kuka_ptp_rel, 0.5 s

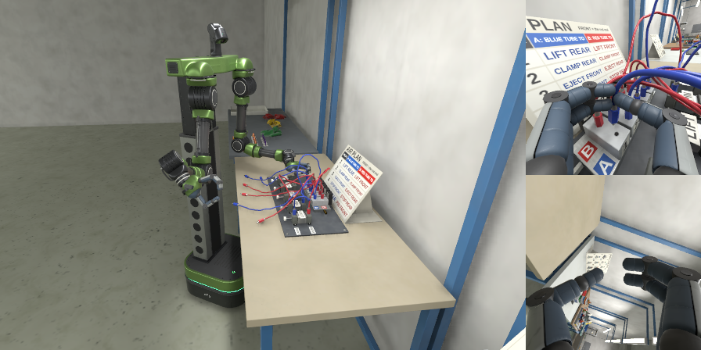R joints 75 13 114 40 -101 -80, 403 -612 281, 97 18 -16, 8 42 91, 24, tips 0 -21 130, 12 20 130, -12 20 131. L joints -1 -12 102 83 -63 -3, 558 57 135, 91 -42 -1, -41 -90 -16, 0, tips 0 9 129, 12 -6 131, -12 -8 131. Torso joints 661. Base. Camera 961 -1466 804, -37 83 -40, 91 41 0

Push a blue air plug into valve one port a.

R: GRIP(24.2)
L: PTP_REL {A1 -2.21, A2 -1.19, A3 1.26, A4 -0.50, A5 5.67, A6 3.11}
